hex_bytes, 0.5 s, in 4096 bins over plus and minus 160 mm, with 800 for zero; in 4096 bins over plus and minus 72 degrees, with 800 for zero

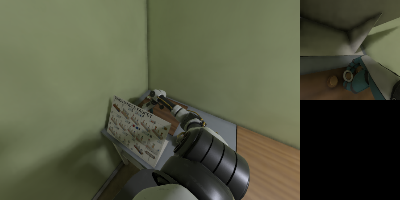R -23 663 533, 0 100 0, -97 0 -24, 33, tips 15 22 125, 24 70 125, 6 70 126, -10 40 66, -21 39 59. Base. Head -48 42. Camera 689, 0 67 74, 100 0 0

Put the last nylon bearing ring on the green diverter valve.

7F980571A800800800D4780184A7F07F47C27F58007BC7EE8017FF7B98068007C9800800800800800
